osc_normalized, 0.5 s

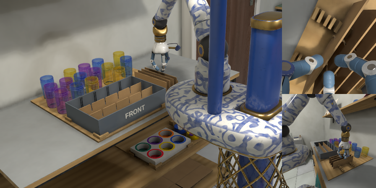R 503 -173 104, 0 0 -100, 1 100 0, 20, tips 0 -18 147, 16 9 146, -16 9 146. Base. Camera -712 1104 803, 66 -61 -43, -70 -72 -5

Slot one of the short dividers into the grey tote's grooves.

[0.003, 0.001, -0.163, 0.000, 0.000, 0.000, 0.85, 0.000, 0.041, 0.000, -0.027, -0.013, -0.001, 0.027, -0.013, -0.001, 0.000, 0.000, 0.000]
